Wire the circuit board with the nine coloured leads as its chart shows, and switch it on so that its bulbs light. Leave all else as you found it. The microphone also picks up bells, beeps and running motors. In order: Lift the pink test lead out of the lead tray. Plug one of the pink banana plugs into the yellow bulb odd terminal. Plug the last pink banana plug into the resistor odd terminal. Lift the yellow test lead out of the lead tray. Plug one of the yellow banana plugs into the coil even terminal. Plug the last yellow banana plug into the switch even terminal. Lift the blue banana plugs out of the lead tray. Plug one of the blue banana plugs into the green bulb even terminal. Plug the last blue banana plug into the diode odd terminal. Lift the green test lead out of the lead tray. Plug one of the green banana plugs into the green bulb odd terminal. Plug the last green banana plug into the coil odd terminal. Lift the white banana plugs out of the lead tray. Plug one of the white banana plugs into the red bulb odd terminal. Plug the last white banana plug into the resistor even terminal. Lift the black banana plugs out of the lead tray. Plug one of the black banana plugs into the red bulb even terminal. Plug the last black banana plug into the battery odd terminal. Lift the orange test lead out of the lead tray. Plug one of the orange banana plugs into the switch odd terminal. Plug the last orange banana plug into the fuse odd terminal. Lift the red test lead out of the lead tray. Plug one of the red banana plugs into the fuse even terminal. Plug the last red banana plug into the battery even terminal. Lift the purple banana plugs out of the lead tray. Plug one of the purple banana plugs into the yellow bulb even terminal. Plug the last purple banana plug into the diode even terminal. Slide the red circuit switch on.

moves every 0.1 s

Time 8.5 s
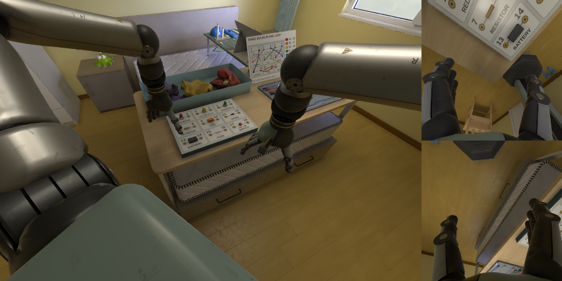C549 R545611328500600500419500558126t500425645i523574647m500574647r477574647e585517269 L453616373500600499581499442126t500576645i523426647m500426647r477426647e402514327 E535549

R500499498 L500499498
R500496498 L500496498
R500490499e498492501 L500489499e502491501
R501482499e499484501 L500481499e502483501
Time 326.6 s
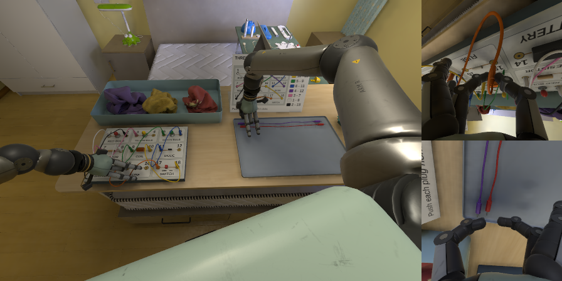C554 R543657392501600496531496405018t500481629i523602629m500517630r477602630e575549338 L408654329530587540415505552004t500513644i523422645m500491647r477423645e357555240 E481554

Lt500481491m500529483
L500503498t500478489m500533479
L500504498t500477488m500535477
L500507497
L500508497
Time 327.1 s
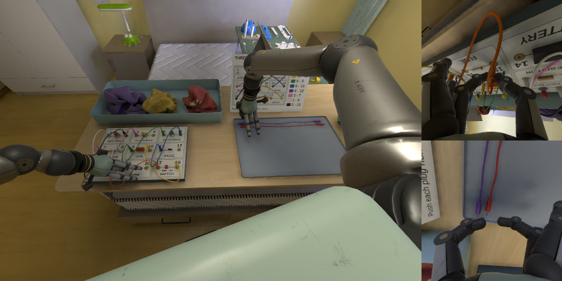C554 R543657392501600496531496405018t500481629i523602629m500517630r477602630e575549338 L408655329530587540415505552004t500513644i523422645m500491647r477423645e357555240 E481554

L499510497
L499512497
L499514496
hold
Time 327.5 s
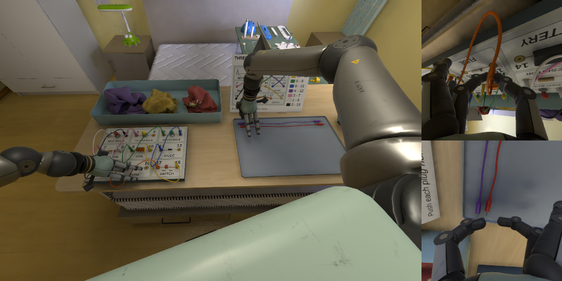C554 R543657393501600496531496405018t500481629i523602629m500517630r477602630e574549338 L408657329530586540415505552003t500512644i523422645m500491646r477423645e357556241 E481554

hold
hold
R500504500 L500507497t500479489m500535478r500499500
R500509501 L500505498t500487494i500493497m500524486r500493497
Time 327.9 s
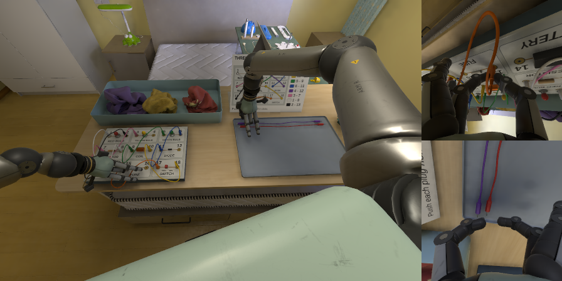C554 R543657393501600496531496405018t500481629i523602629m500517630r477602630e574549338 L408657329530586541415505552003t500512643i523422645m500491646r477423645e357557241 E481554

R500516501 L500500498t500502499i500484491m500503496r500486492
R500521501500500499500 L501494499t500512501m500487500r500482489
R500520500e490520502 L501482499t500513501i500487491m500485500r500486491
R500514499 L500470497t500513501i500488491m500485501r500490493
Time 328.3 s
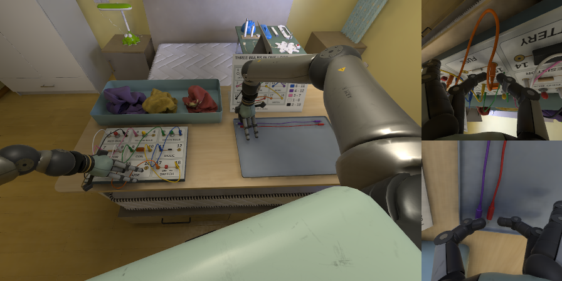C554 R543666393502600496531495405018t500481629i523602629m500517630r477602630e572555338 L409653328530587540415506552020t500520644i523407637m500482646r477405635e357555239 E481554

R501508498 L498463494t500506501m500493501r500492494
R501504499 L498460493i500494495m500498501
Re495504501 L498466494e498486491
R500501498 L498476496m500501500e499488495
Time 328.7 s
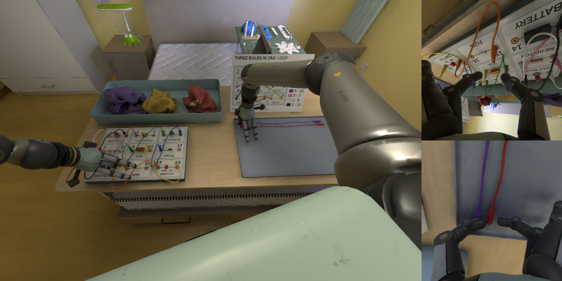C554 R543669393502600496531496405018t500481629i523602629m500517630r477602630e571558339 L407638326529587540415505552033t500526645i523398630m500475647r477397629e355549234 E481554

R500500495 L499487498
R501500492 L500495499
R501500490
R501500490
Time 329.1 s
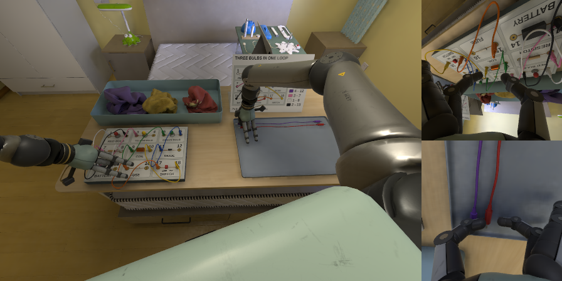C554 R543669390502600496531496405018t500481629i523602629m500517630r477602630e574557338 L407635326530587540415505552033t500526645i523398629m500476647r477397629e355548232 E481554

R501501490
R501502490
R501503490
R501503490
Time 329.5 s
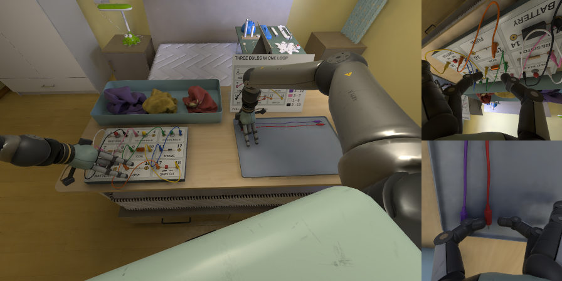C554 R543670387502600496531496405018t500481629i523602629m500517630r477602630e577557337 L407635326530587540415505552033t500526645i523398629m500476647r477397629e355548232 E481554

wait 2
R500499499
hold
Rt500502500m500499500r500501499 L500498498t500498500m500502500
R499500500t500505500m500495500 L499493496
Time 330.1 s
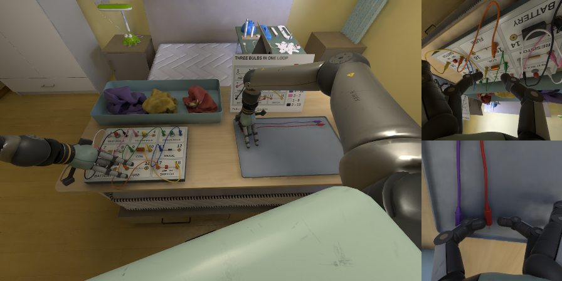C554 R543671385502600496531496405018t500481629i523602629m500517630r477602630e578557337 L407635326530587539415505552032t500526645i523398629m500476647r477397629e355548232 E481554

R497500502500499500500 L498486494500502500500t500493498i500501502m500510497r500501501
Rt500504500m500495500 L501479496501510500500t500499500i500499500m500501500r500500499
Rt500504500m500495500 L506478503501518501500t500499500m500502500
Rm500495500 L514487514502526502500t500491497i500502502m500512496r500501501
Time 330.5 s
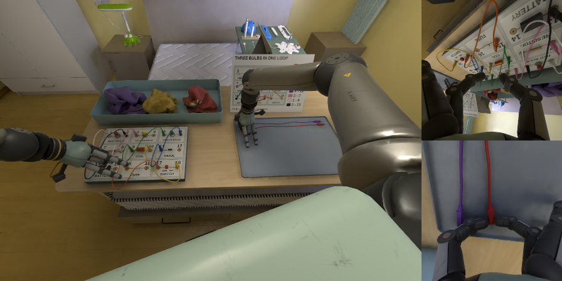C554 R542671386502600496531495405007t500486629i523602629m500511631r477601631e576558337 L407628325534587536423504563024t500523644i523398629m500480646r477400631e355545232 E481554

R501500500t500504500m500495500 L521498522502531502500t500500501i500500499m500500501r500498498
Rt500500499i500499501m500498499r500501499 L518505519502526501500t500497499i500501500m500503499
Rt500502498i500494505m500495497r500498501 L512505512502517501500t500502501i500499499m500494502r500497497
Rt500501498r500495504 L506502504502508500500i500498498m500496501r500496496
